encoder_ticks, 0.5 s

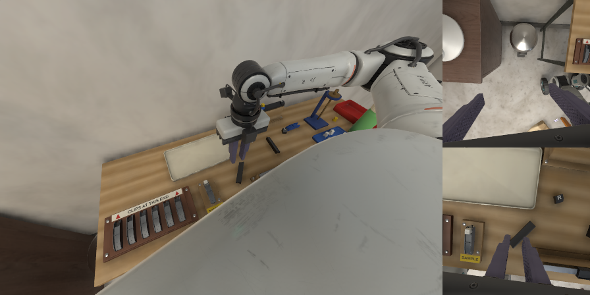R joints 89 66 -91 134 -92 88 79, 327 -245 906, 0 1 -100, -20 -98 -1, 24. L joints 16 122 -4 99 122 -97 6, 323 493 1125, 0 0 -100, 0 -100 0, 128. Torso joints 351. Base. Head -35 52. Camera 132 -43 1312, 50 -35 -79, -57 -82 0
3056,2802,1014,3570,1003,3051,2950,24,2225,3431,2001,3175,3441,941,2112,128,351,0,0,2048,1650,2641

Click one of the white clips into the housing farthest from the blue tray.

3034,3106,1032,3532,1004,3045,2618,24,2225,3430,2001,3177,3439,942,2113,128,351,0,0,2048,1651,2641
